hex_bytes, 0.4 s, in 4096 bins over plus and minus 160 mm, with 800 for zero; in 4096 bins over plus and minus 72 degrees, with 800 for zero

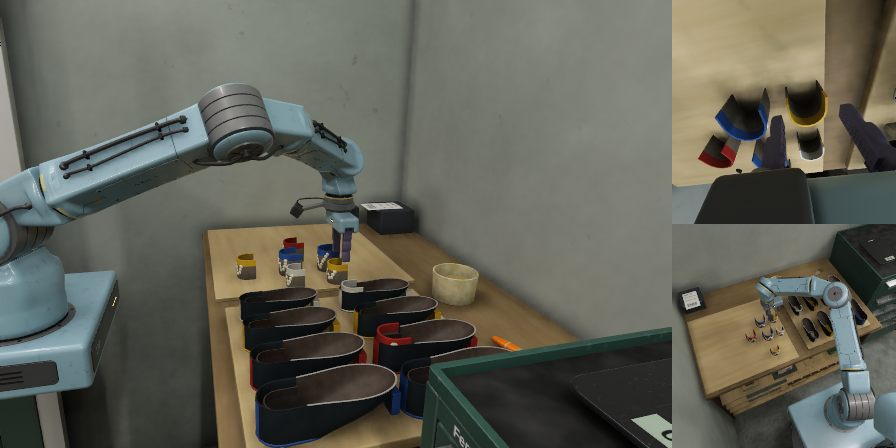R 13 337 975, 0 100 -1, 30 -1 -95, 56. Camera 416, 1 28 96, 100 -3 0

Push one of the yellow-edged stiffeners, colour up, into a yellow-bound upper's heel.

8078388988008017F73AA
